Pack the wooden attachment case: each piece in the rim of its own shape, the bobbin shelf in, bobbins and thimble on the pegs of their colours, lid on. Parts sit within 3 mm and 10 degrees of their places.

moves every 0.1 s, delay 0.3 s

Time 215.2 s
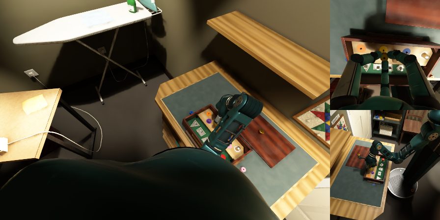C558 R568649331509600499511498401015t500483652i513508652m487508652e532636277

R500503500i497497498m505494497
Ri498497498m505494497
Ri498497499m505494497
Ri498497499m505494497
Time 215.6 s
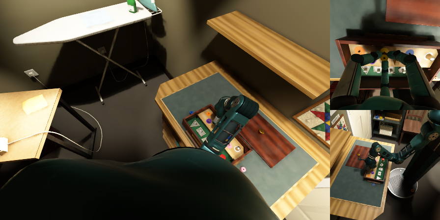C558 R568654331508600498510498400015t500483652i513507652m487508652e530637276

Ri497497499m505494497
Ri497497498m505494497
Ri497497498m505494497
Ri497497498m505494497
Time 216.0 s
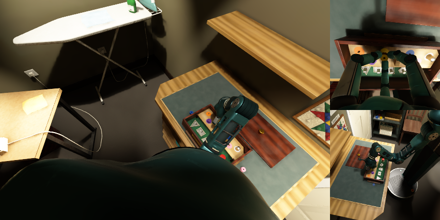C558 R568654331508600498510498400015t500483652i513508653m487508652e530637276

Ri498497499m505494497
Ri498497499m505494497
Ri498497499m505494497
Ri497497498m505494497
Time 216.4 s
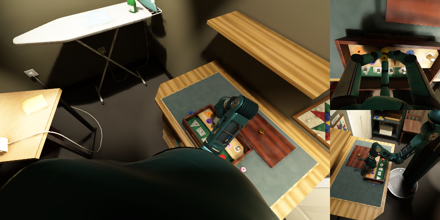C558 R568654331508600498510498400015t500483652i513508652m487508652e530637276

Ri497497498m505494497
Ri497497498m505494497
Ri498497499m505494497
Ri498497499m505494497
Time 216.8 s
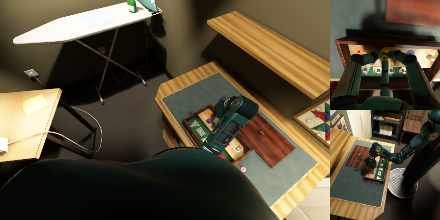C558 R568654331508600498510498400015t500483652i513508653m487508652e530637276

Ri498497499m505494497
Ri497497498m505494497
Ri497497498m505494497
Ri497497499m505494497
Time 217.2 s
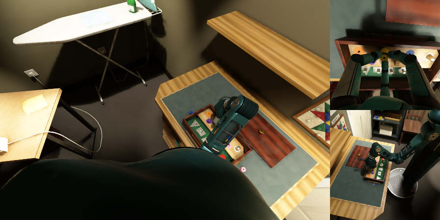C558 R568654331508600498510498400015t500483652i513508653m487508652e530637276

Ri498497499m505494497
Ri498497499m505494497
Ri497497498m505494497
R500501499501500500500i497497498m505494497
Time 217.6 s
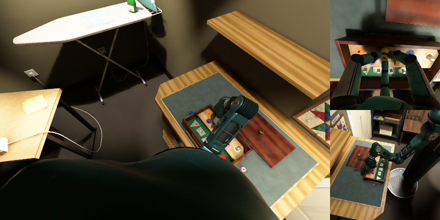C558 R568654331508600498510498400015t500483652i513508652m487508652e530637276

R499502498502500500500i497497498m505494497
R499504498i498497499m505494497
R500505499i498497499m505494497
R500507500i498497499m505494497
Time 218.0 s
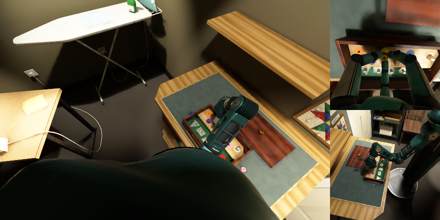C558 R568654331508600499510498400015t500483652i513508652m487508652e530637275

R500509500i497497498m505494497
R500508500i497497498m505494497
R500506499i497497498m505494497
Ri498497499m505494497
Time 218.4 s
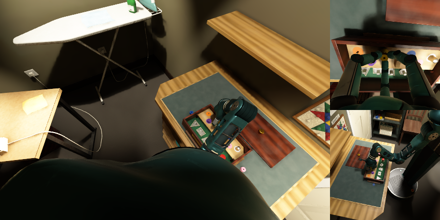C558 R568656331508600500510499400015t500483652i513508653m487508652e529638274

R500501500i498497499m505494497
Ri498497499m505494497
Ri497497498m505494497
Ri497497498m505494497
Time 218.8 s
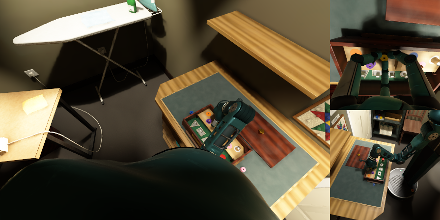C558 R568659330508600500510499400015t500483652i513508652m487508652e528639273

Ri497497498m505494497
Rt500505498i498498499m504495498
R500501500t500502499i499499500m501498499
Rt500499500i501500500m499500500
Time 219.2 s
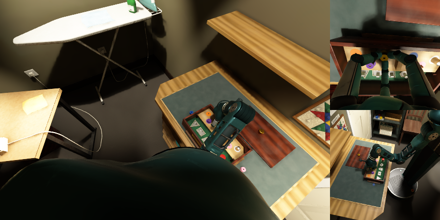C558 R568659331508600500510499400015t500483652i513508652m487508652e528639273

Rt500499500i501501500m499501500
R500500500t500498500i502501500m498501500
R499495500t500498500i502501500m497502501
R498488502t500495500i505503500m493504501
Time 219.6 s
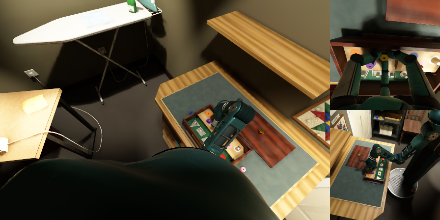C558 R568659331508600500510499400017t500482652i514508653m486508652e528639273

R490480506498501498500i505503500m494503500
R480475512496501495500t500498500
R465481521494502492500
R453492527491503490500i501501500
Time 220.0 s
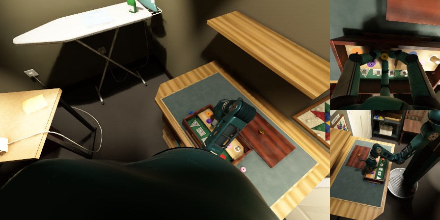C558 R567657331508600500510499400023t500478653i516509653m483510653e529638274

R446498531490504489500
R444500532490504488500
R450502529492503488500
R458506523494503490500
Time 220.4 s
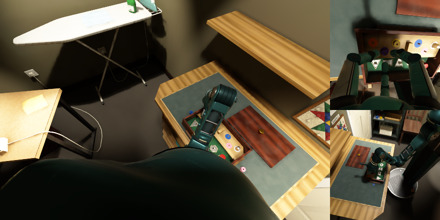C558 R554649338519598491506490401031t500476653i520512653m479512652e522636283

R472517515496502494500
R486528508498501497500
R496528503
R500520501
